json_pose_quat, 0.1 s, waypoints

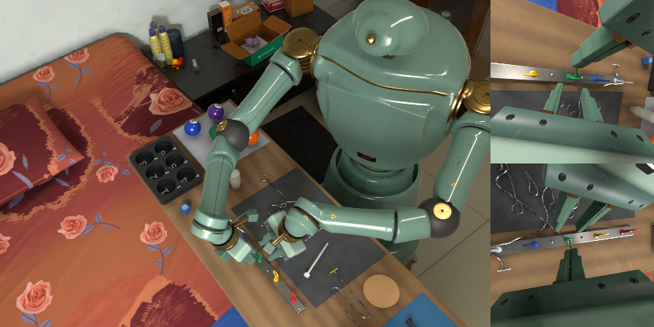R 641 -131 53, -22 31 -92, 32 92 23, 2. L 591 -103 46, 15 -43 -89, -49 -82 31, 35. Base. Camera 1119 228 1191, -51 -36 -78, -51 86 -7
{"right": {"position": [0.641, -0.131, 0.053], "rotation": [0.137, -0.146, -0.969, -0.141], "gripper": 0.002}, "left": {"position": [0.591, -0.103, 0.046], "rotation": [0.194, 0.945, -0.232, 0.126], "gripper": 0.035}, "base": [0.000, 0.000, 0.000]}

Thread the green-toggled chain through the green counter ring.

{"right": {"position": [0.650, -0.132, 0.056], "rotation": [0.134, -0.146, -0.970, -0.141], "gripper": 0.000}, "left": {"position": [0.582, -0.102, 0.049], "rotation": [0.194, 0.945, -0.233, 0.126]}}
